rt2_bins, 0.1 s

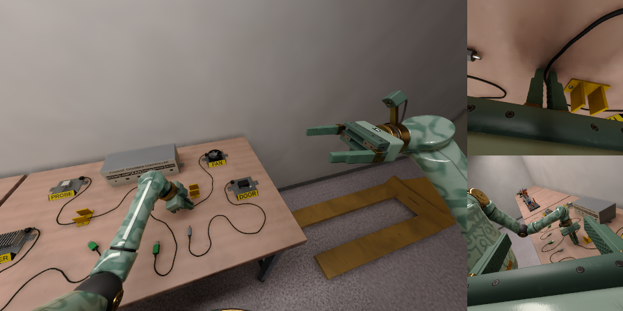R 408 -187 404, -2 100 -8, 99 1 -15, 110. L 467 199 15, 13 -41 -90, 96 30 0, 7. Base. Camera 120 2 616, 75 3 -66, 3 -100 0

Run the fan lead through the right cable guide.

0 128 128 128 128 128 128 0 128 128 128 128 128 128 255 128 128 128
